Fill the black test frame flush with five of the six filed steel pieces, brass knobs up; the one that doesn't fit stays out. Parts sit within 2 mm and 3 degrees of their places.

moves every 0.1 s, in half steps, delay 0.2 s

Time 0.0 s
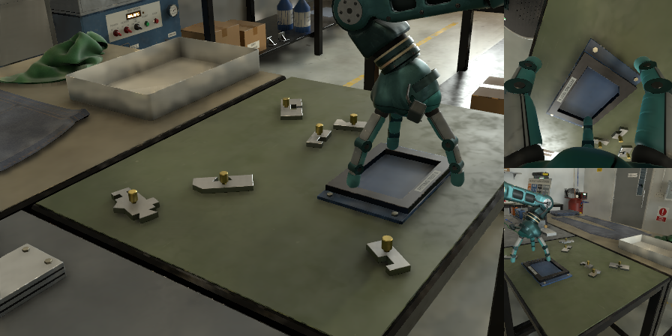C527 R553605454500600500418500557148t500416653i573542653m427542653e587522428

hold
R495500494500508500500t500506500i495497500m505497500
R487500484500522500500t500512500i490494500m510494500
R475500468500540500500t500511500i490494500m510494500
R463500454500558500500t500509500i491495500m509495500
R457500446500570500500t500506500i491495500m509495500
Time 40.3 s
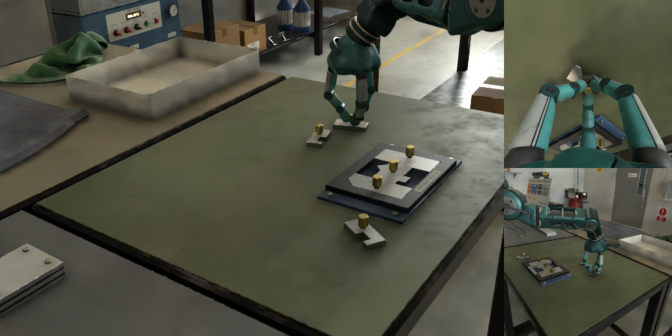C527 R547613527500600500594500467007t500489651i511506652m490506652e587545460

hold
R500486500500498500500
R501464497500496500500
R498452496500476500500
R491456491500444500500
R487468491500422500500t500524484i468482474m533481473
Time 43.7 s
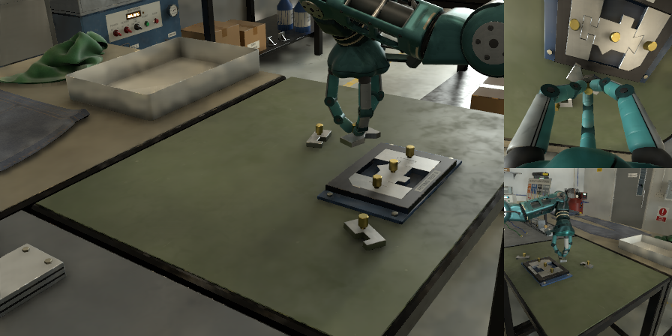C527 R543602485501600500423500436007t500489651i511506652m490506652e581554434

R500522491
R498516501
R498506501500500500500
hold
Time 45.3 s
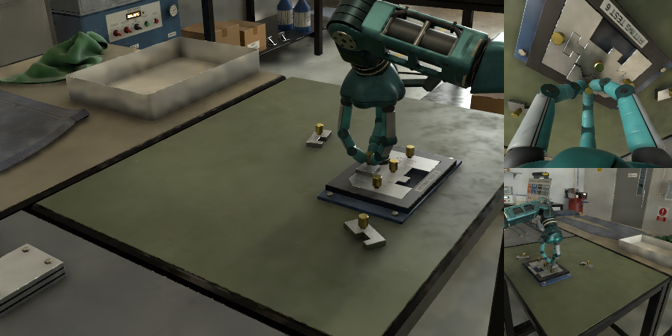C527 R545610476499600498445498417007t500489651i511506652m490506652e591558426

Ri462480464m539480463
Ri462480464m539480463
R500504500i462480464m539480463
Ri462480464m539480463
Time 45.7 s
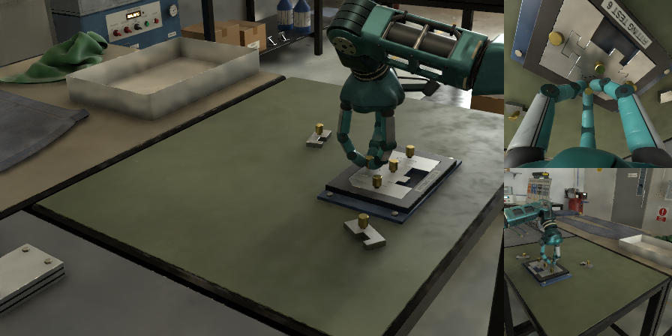C527 R545612476499600498445498417007t500489651i511506652m490506652e591558426

Rt500527481i463481467m537480466
Rt500514492i480489487m521489487
R500502500t500499500i499500500m501500500
R500500500i501500500m499500500
Rt500499500i501501500m499501500
Rt500499499i501501499m499501499
Rt500497499i502501499m498501499
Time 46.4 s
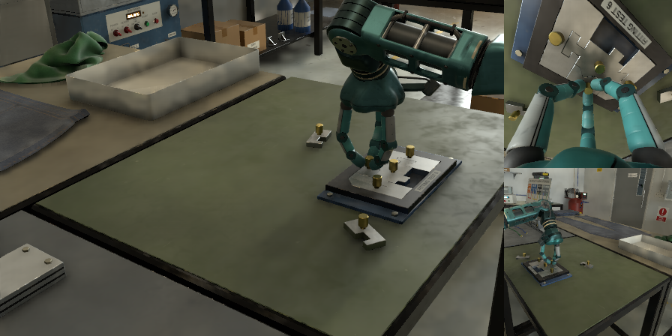C527 R545612476499600498445498417011t500487651i513507652m488507653e591558426

Rt500494501i504502500m495503500
hold
Rt500497501m497502500
R499488498t500494500i505503500m494503500
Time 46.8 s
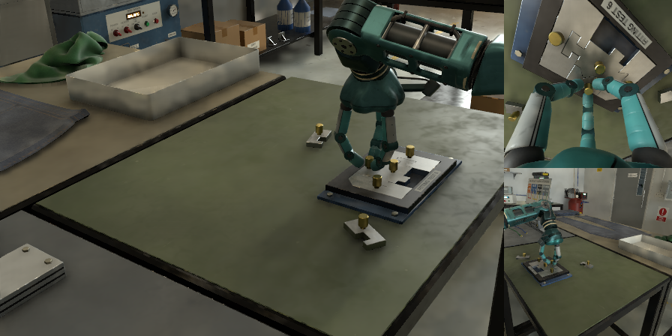C527 R545612476499600498445498417019t500482651i516509652m485509652e591558426

R500468496500498500500t500493500i506504500m494503500
R495458476502478499500
R486462442502448499500
R481474418500426500500
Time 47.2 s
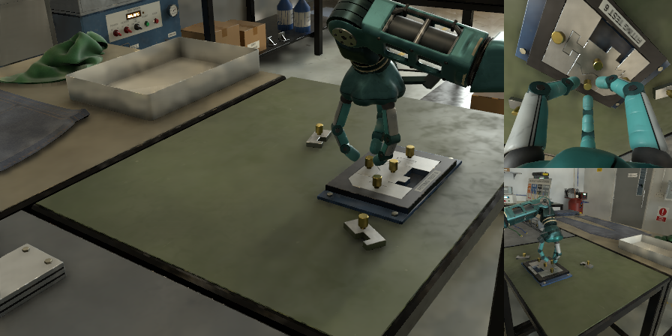C527 R545609475499600498445498416030t500476652i520511652m480512652e591558425

R478486408500418500500
R477496406500416500500
R478500408500416500500
R477506411498418501500
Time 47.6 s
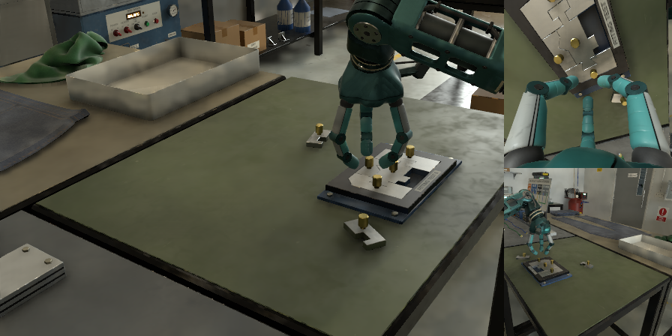C527 R541603457500600500498500400036t500474652i523513652m477513652e599560418

R478512412499420503500
R482514424499434503500
R487514444498452501500
R491510469498472501500
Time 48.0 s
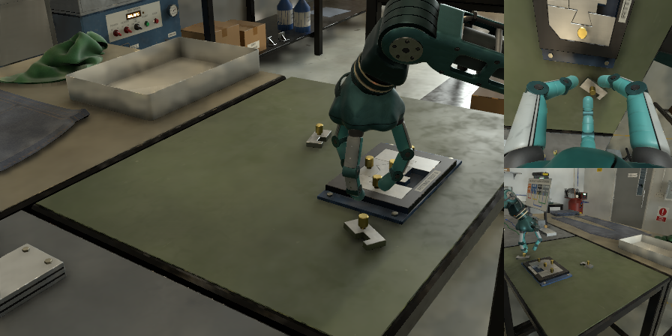C527 R537604441501600501549500413036t500474652i523513652m477513652e609560415

R496504488498488501500
R499502498
hold
hold
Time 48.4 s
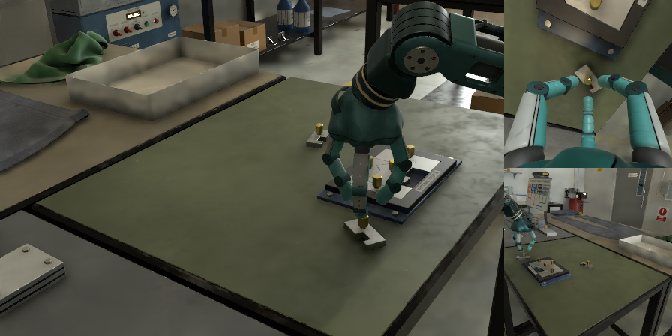C527 R535606433500600501569500428036t500474652i523513652m477513652e612559416

R500506500t500504500i496498500m504498500
R498514501
R499522503t500504500m504498500
R499526503t500504500i496498500m504497500
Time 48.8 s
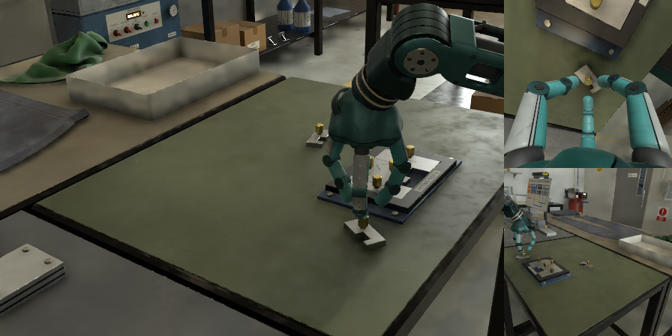C527 R535607433500600500569500428032t500476652i521512652m479512652e612559416

R500526500t500504500i496498500m504498500
R500520500t500504500i496498500m504497500
R502512499t500504500i496498500m504497500
Rt500504500i496498500m504497500
